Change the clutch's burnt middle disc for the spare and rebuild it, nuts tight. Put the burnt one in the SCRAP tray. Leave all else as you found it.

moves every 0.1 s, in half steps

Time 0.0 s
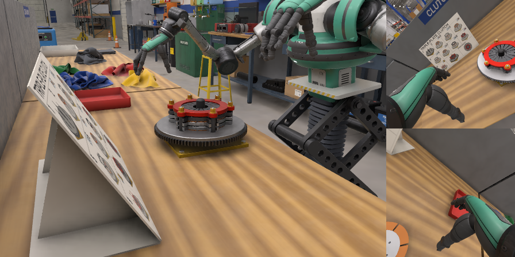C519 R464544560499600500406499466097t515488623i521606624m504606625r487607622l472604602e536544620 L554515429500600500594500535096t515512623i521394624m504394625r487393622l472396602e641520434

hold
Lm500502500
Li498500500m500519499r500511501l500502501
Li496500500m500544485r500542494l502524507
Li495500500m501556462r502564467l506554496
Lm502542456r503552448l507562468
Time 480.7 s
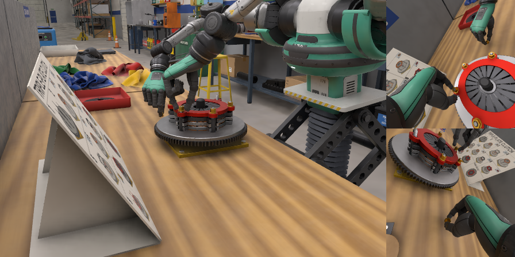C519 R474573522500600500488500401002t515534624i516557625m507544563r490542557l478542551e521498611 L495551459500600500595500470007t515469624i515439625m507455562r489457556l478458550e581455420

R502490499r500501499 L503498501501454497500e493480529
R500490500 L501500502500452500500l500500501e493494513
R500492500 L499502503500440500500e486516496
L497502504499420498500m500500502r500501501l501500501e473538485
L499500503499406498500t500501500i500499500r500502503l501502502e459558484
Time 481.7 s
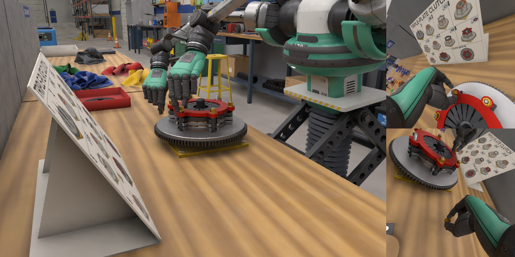C519 R474571522500600500488500401002t515534624i516557625m507545563r490543556l478542550e521497611 L494550460500600500538500593008t515470624i516436625m507458570r490458563l479461557e563470429

L502502504499392498500r500500501l500500502
L502502504501392497500m500499502r500501501
L503502505502392499500r500501501
R500498500 L505500504500392500500
L504500503500416500500m499499501r500501501
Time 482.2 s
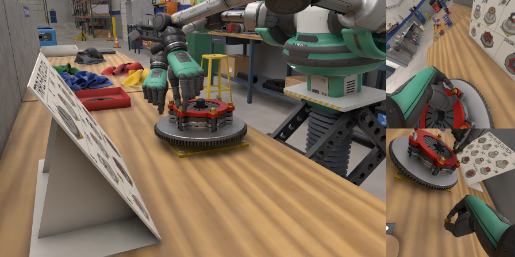C519 R474571522500600500488500401002t515534624i516557625m507545563r490543556l478542550e521497611 L495550461500600500443500582009t515470624i516436625m507457573r490459565l478461559e552483442

L502500499500458500500
hold
hold
hold
R500470500 L500500500500502500500t500495500i500504500
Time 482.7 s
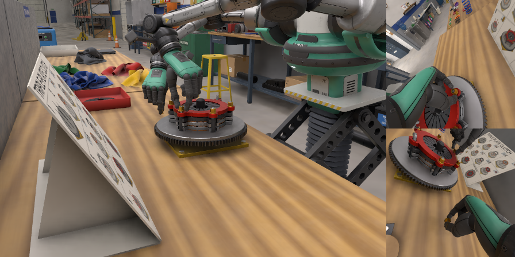C519 R474571522500600500488500401002t515534624i516557625m507545563r490543556l478542550e521497611 L496550461500600500428500570009t515470624i516436625m506456574r490460566l478461559e551486444

R500438500
R500412500 L500500500500504500500t500495500i500504500
R502400499 L501498502500506500500t500495500i500505500
R503394501502494499500 L501498502500514500500t501500500
R501402506502488499500e504476503 L502500499500530500500t501496498i501505498
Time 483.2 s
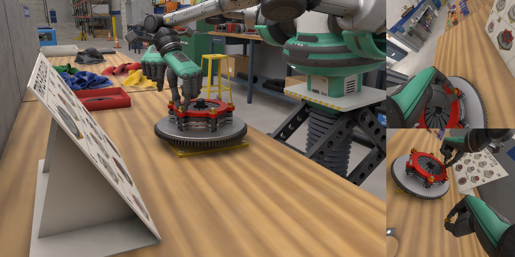C519 R474549522500600500489500401002t515534624i516557625m507545563r490543556l478542550e524493614 L495550461500600500433500574003t515465625i515440626m506456574r490460566l478461559e551485443

R502438512500478500500e500482500 L502500499500562500500t501490496i502510496m500500497r500499498l501500498
R505476518499468498500 L500500500500590500500t501485495i503513495r500500497
R507496521499462498500 L499498498500604500500i502512495m500500497l501499497e531456453
R505500522500462500500 L500498496500608500500t500487496m500500497r500500497
R504500520500462500500 L500500496500608500500m500500497r500500497l501500498e546460438
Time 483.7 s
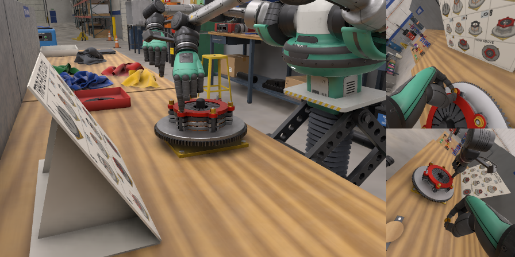C519 R476541527500600500517500401002t515534624i516557625m507545563r490543556l478542550e523491613 L495551460500600500505500600001t515464624i516442625m506456571r490460563l479460556e558476433

R504502520502462499500 L500500496500608500500i502512496m500500497l500500498
R506500519500462500500 L501498493500606500500m500500497r500500497l500500498
R506502519500462500500t503514496 L501500493502604499500e561492428
R504498520500462500500 L499500494502600499500m500500497r500499497l500499498
R504498520502462499500 L500498496501594502500
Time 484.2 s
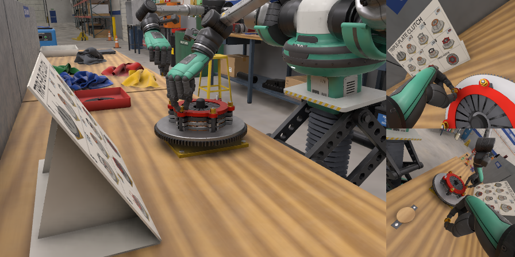C519 R477541533500600499550500413002t515534624i516557625m507545563r490543556l478542550e521492610 L495551459501600499586499552001t516465624i517442625m506456566r490460559l479460553e573472415

R506500519502462499500 L502498495501588502500m500500497r500499498l500499498e556514444
R506500519502462499500 L502500495503584501500
R506498519500464500500 L500498496503578501500e538516465
R506498519500466500500 L500498496503574501500t499488496i502514495m500499499r500499499l500499499
R505500518500468500500 L500498496501570502500
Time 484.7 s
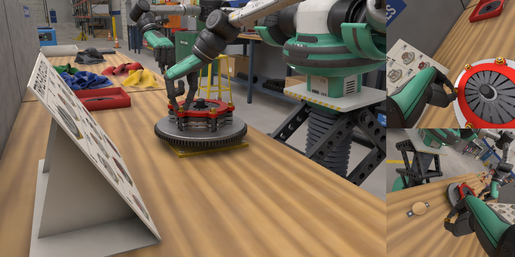C519 R478541538500600500576500435002t516534624i516557625m507545563r490543556l478542550e518492607 L495551459500600499597499478000t517463624i516440625m506455563r490459557l478459551e583476404

R506500515500472500500 L500498496501568502500
R505500513502478499500e495492491 L500498496503568501500
R503498510502482499500 L500498496502572499500
R504498507501486502500 L500500496502576499500
R503498505501488502500 L499500498501580497500t498490497r500499499e465548515
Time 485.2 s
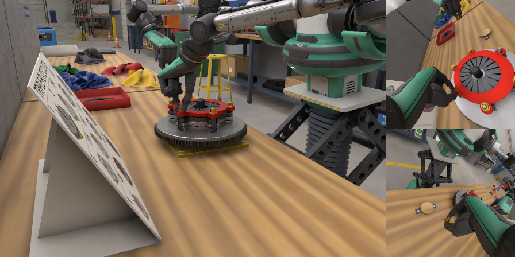C519 R479541542500600500588500452002t516534624i516557625m507545563r490543556l478542550e517491605 L495551459499600499563500422000t517462624i516439626m506455563r490458556l478458551e582489401

L500500500501588497500
L501500502501594497500
R502500499 L503500501501598497500e431526557
L504500503501602497500
L502500504499606498500e421510589
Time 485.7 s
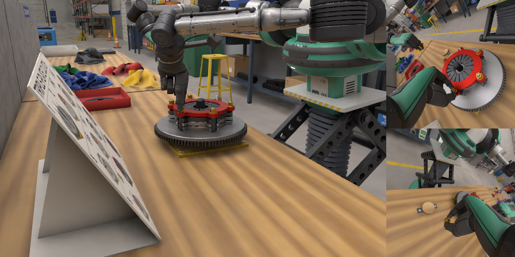C519 R479541542500600500589500454002t516534624i516557625m507545563r490543556l478542550e517491604 L494551460498600500481500402000t514462624i516439626m506455563r490457555l478458551e567498413

L502500504499608498500
L502498504497610499500
L505498504497608499500e444496606
L505500504497598499500e462478592
L504498503497590499500t503488496e476462580
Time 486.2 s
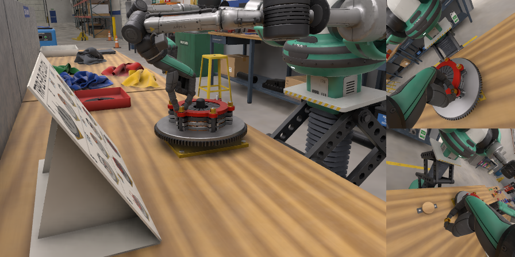C519 R479541542500600500589500454002t516534624i516557625m507545563r490543556l478542550e517491604 L495551461499600501408500460001t513464624i517441625m506455563r490457555l478458551e551497439

L504498498497570499500e487464555
L504498498499536498500
hold
hold
hold
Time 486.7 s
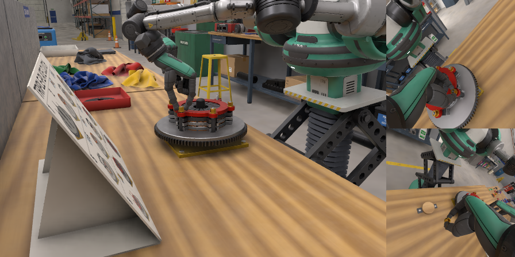C519 R479541542500600500589500454002t516534624i516557625m507545563r490543556l478542550e517491604 L495551461500600501400501491002t514465625i517442625m506455563r490457555l478458551e549492446

L502498499
Rt501514495 Lt503486495i501511496
hold
hold
Lt502492498i501506498
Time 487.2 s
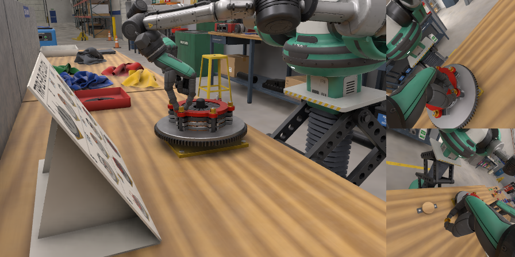C519 R479541542500600500589500454002t515534624i516557625m507545563r490543556l478542550e517491604 L495551461501600501400501491002t514465624i516442625m506455563r490457555l478458551e549492446

L502498499501494502500t500499500i500501500
L502498499501486502500t500501500i500499500
L502500499500470500500t500501500i500499500
R502500499 L500500500500440500500t501502500i500498500e510516460
L499500498500410500500t501502500i500497500
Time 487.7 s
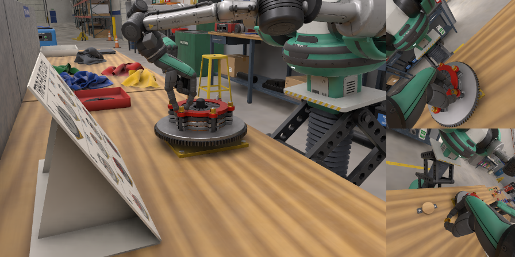C519 R479541542500600500589500454002t515534624i516557625m507545563r490543556l478542550e517491604 L495551461500600500405500468005t513467625i516440625m506455563r490457555l478458551e550494442

L500500496503394501500t501503500i500497500e538496404
R502498499 L502500495503390501500
L503496496503390501500t500501500
L502498499503392501500e569482402
L501496497503392501500t500501500m500500502r500501502l500501501
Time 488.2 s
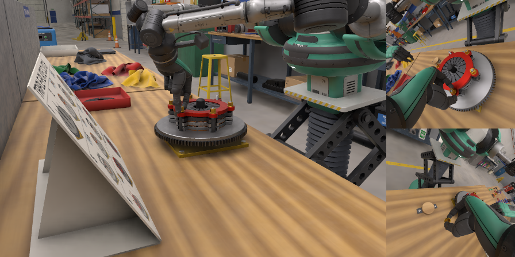C519 R479541542500600500589500454002t515534624i516557625m507545563r490543556l478542550e517491605 L495551460500600499473499404009t514470625i516437625m506455563r490457555l478458551e564491417

L501498497503394501500m500502503r500501504l500502503e577468428
L501496497504396503500e575454445
L501496497504400503500m500500502l501500501
L501496497502404504500i500503500l501500501e549426489
L500498500501410502500i500503499m500499501
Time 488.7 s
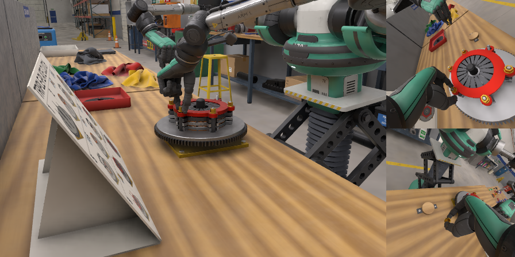C519 R479541542500600500589500454002t515534624i516557625m507545563r490543556l478542550e517491605 L495551459500600499561499421011t514471625i516435626m506456566r490458559l478459553e581478405

L500498500501428502500i500504499m500500501
L500496500501446502500e500410555
L502496499501456502500
L502496499500458500500e493430566
L503500501499458498500i500501500e493460545
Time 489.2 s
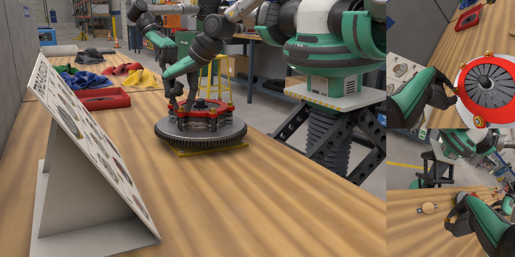C519 R479541542500600500589500454002t515534624i516557625m507545563r490543556l478542550e517491605 L495551459500600499593500462009t514471625i516438625m506456567r490458559l479460554e581456419

L501500502501456497500i499500500e494476531
L501500502502454499500e495484523
L501500502500452500500e493494513
L502500504499442498500i501500500e486516496
L499500503499420498500e473540485
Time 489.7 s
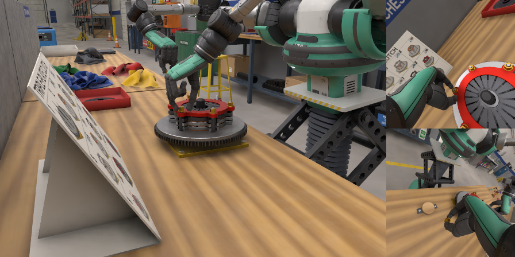C519 R479541542500600500589500454002t515534624i516557625m507545563r490543556l478542550e517491605 L495551459501600499600500506010t514471625i515437625m506456567r490458559l479460554e579454423

L499502503500404500500e458558486
L496500502498398501500e447552511
L497500504499394498500t501500500i499500500m500500502r500500502l500500502
L499500507499394498500t501499500i499499500m500499503l500502503e436538554
L500498509499394498500m500499504l501502503e436568538
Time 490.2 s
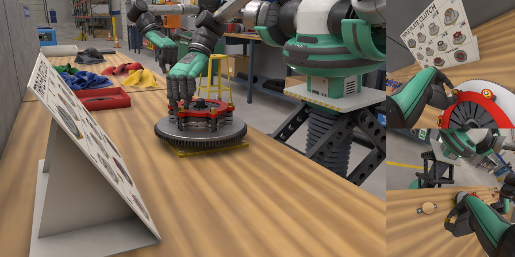C519 R479541542500600500589500454002t515534624i516557625m507545563r490543556l478542550e517491605 L494550460499600500555500584010t514471625i516437625m506456569r490458561l478460556e566466428

L503502505499392498500m500500502r500500502l501501503e440584533
L504506503501390497500m500500502
L504504503501392497500m500500502r499500502e457540563
L502498504501392497500r499500502l500500501
L505498504500392500500m500500502l500500501
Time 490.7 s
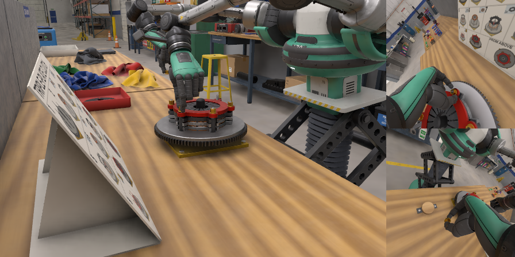C519 R479541542500600500589500454002t515534624i516557625m507545563r490543556l478542550e517491605 L495550460500600500460500592009t515470625i515436625m506455572r490458564l479461559e553481440

L505500504500416500500r500501501
L503500501500458500500m500501501
Lm500501501r500501501
L500500500
Lr500501501
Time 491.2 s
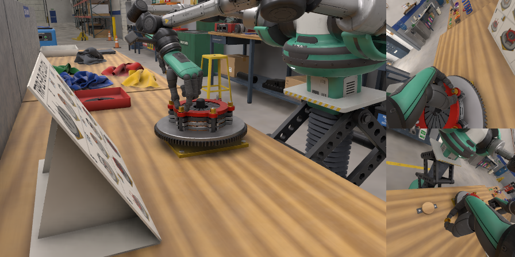C519 R479541542500600500589500454002t515534624i516557625m507545563r490543556l478542550e517491605 L496551461500600500428500570009t515470625i515436625m506456574r490459565l479461559e551486444

hold
Lt500494500i500504500
L500500500502502499500
L502498499500504500500t500494500i500505500
L502498499500504500500t500494500i500501500
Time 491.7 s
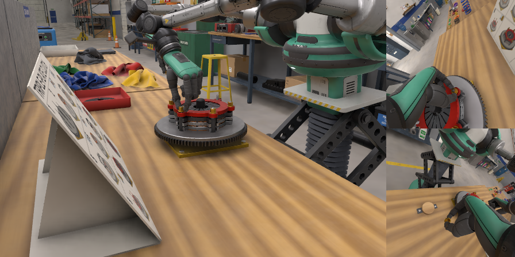C519 R479541542500600500589500454002t515534624i516557625m507545563r490543556l478542550e517491605 L496551461500600500430500571003t515465625i515439626m506456574r490460566l479461559e551486443

L500500500500510500500t500497499i500502499
L500500500500518500500t501493497i501506498m500500499r500500499l500499499
L500500500500544500500t501489496i502511497m500500497r500500497l501500497
L501500497500578500500
L501498497500600500500i502512496m500500497r500500497l501499497e528456455
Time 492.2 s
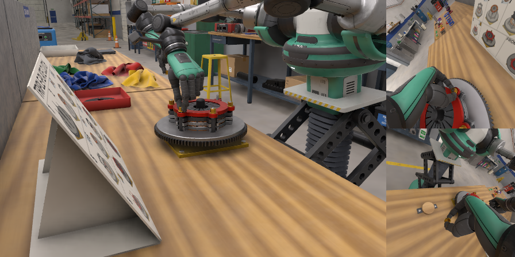C519 R479541542500600500589500454002t515534624i516557625m507545563r490543556l478542550e517491605 L495551461501600500457500590000t515463624i516440626m506456572r490460563l479461557e553483440

L500498496500606500500t501488496i502513496m500500497r500500497l501500497
L500500496500608500500t501487495i502514495m500500497
L500500496500608500500t501486495i502513495m500500497r500500497l500500498e548466434
L500500496500606500500m500500497r500499497l500500498
L500500496502604499500t502486495m500500497e560486426
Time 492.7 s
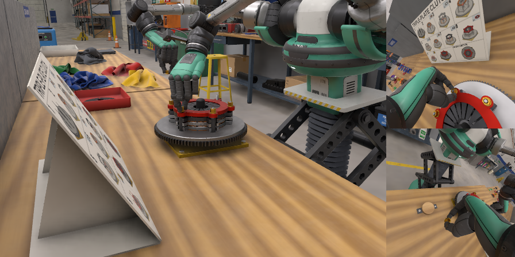C519 R479541542500600500589500454002t515534624i516557625m507545563r490543556l478542550e517491605 L495551460501600499552500585000t515464624i516442625m507456568r490460559l479461553e564473424

L500500496503602501500m500500497r500499498l500499498
L500498496503598501500e564504430
L500498496501592502500t501485495i502512496m500500497r500499498
L500498496501586502500e553514450
L500498496503582501500m500499498r500499499l500499499
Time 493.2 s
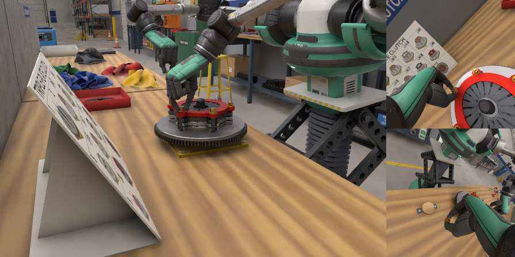C519 R479541542500600500589500454002t515534624i516557625m507545563r490543556l478542550e517491605 L495551459500600499599500513000t517463624i516441625m507456563r490459557l478460551e579475407

L500498496503576501500
L498498496501572502500t499488496i503514495r499498499e522518478
L498498496501568502500
L499498498503568501500
L499498498502570499500
